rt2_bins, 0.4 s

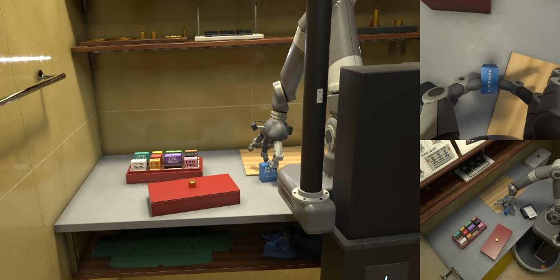R 442 122 71, -1 21 -98, 99 10 1, 31, tips 0 -28 158, 30 124 157, 0 26 160, -30 124 157. Camera -865 492 606, 95 -11 -31, -13 -99 -4

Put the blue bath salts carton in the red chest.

0 128 128 128 128 128 128 234 128 127 128 128 128 128 128 125 127 128 128 128
